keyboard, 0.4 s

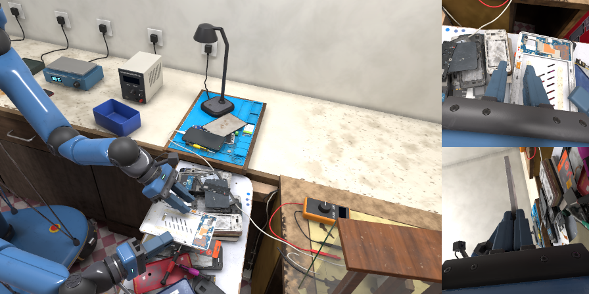R -84 704 428, 79 2 62, -4 100 1, 6. L -43 681 528, 72 68 -16, -24 3 -97, 28. Camera 838, 5 66 75, 100 -8 0

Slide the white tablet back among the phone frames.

R> x6 L> f4 s1 x28
